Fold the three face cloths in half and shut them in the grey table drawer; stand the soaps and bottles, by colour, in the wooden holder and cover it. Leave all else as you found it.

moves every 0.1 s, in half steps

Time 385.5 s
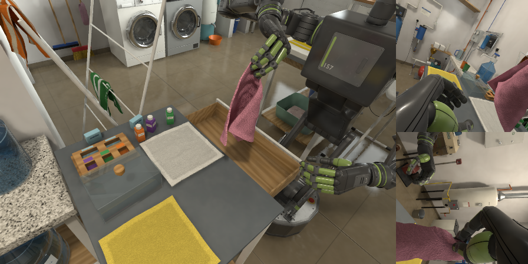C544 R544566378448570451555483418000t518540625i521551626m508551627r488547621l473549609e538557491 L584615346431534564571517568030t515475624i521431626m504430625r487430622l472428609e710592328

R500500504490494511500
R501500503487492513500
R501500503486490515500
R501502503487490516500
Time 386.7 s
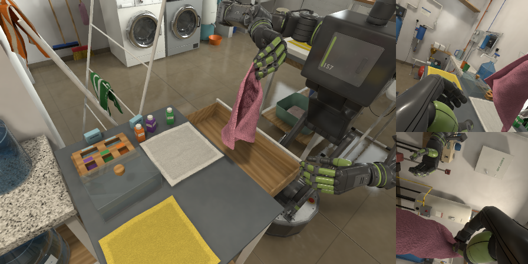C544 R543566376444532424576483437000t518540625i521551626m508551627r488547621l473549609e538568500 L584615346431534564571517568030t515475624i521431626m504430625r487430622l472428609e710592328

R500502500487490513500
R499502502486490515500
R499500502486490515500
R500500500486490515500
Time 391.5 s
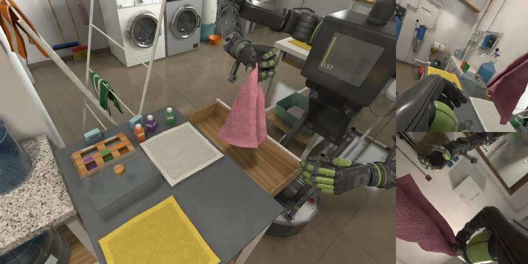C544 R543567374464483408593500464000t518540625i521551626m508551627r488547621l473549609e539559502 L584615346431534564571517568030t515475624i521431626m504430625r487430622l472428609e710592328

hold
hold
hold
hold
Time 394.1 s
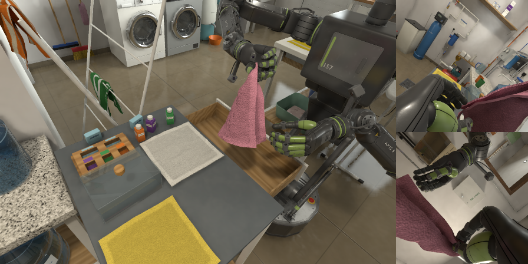C544 R543567375464483408593500464000t518540625i521551626m508551627r488547621l473549609e539559502 L561599359411524539540500591023t515472624i521434625m504434625r487433622l472431609e676627343

L503498499
hold
hold
hold
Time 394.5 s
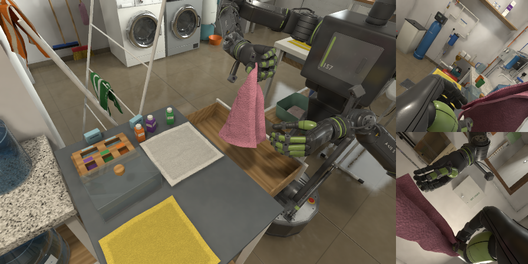C544 R543567375464483408593500463000t518540625i521551626m508551627r488547621l473549609e539559502 L561599359411524539540500591023t515472624i521434625m504434625r487433622l472431609e677627343

hold
hold
hold
hold
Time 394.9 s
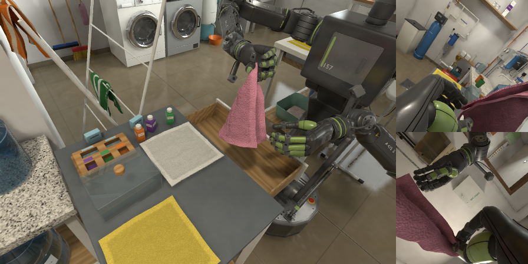C544 R543567375464483408593500464000t518540625i521551626m508551627r488547621l473549609e539559502 L561599359411524539540500591023t515472624i521434625m504434625r487433622l472431609e677627343

hold
hold
L495500502
L487502504
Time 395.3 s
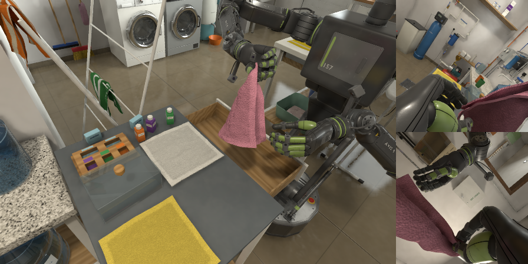C544 R543567375464483408593500464000t518540625i521551626m508551627r488547621l473549609e539559502 L560599359411524539540500591023t515472624i521434625m504434625r487433622l472431609e676627343

L483502507e483498503
L482502509
L482502509
L482504509
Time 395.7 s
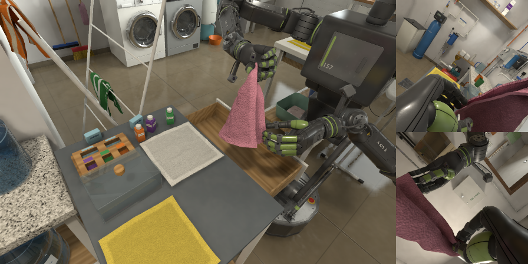C544 R543567375464483408593500463000t518540625i521551626m508551627r488547621l473549609e539559502 L556600360411524539541500591023t515472624i521434625m504434625r487433622l472431609e672627345

L487502512
L493502514
L494502513
L494502513
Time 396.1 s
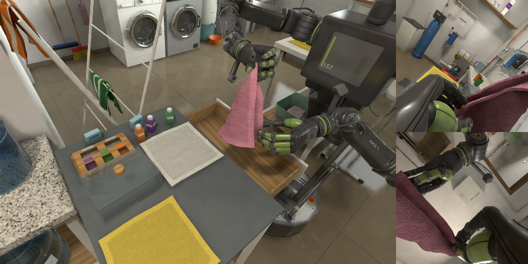C544 R543567375464483408593500464000t518540625i521551626m508551627r488547621l473549609e539559502 L553601363411524539541500591023t515472624i521434625m504434625r487433622l472431609e669628347

L493502510
L493500505
L496498503
hold
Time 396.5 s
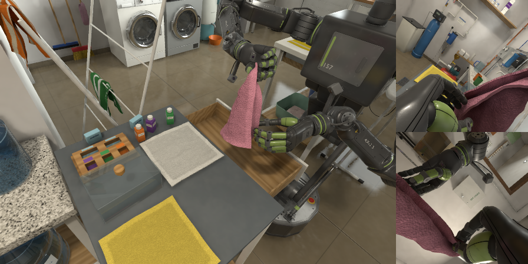C544 R542567375464483408593500463000t518540625i521551626m508551627r488547621l473549609e539559502 L551602364411524539541500591023t515472624i521434625m504434625r487433622l472431609e667629348

hold
hold
hold
hold
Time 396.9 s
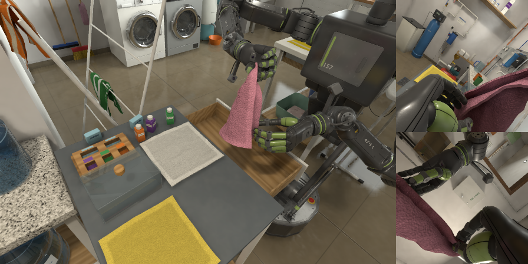C544 R543567375464483408593500464000t518540625i521551626m508551627r488547621l473549609e539559502 L551602364411524539541500591023t515472624i521434625m504434625r487433622l472431609e667629348

L504498500
hold
L503498499
hold
hold
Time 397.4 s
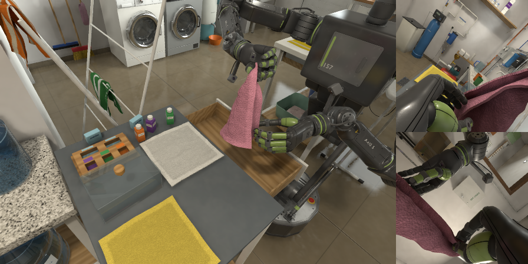C544 R543567375464483408593500464000t518540625i521551626m508551627r488547621l473549609e539559502 L551602364411524539540500591023t515472624i521434625m504434625r487433622l472431609e667629348

hold
hold
L502498505497486501500
L500500509494472504500
L499500511493466505500e466532555
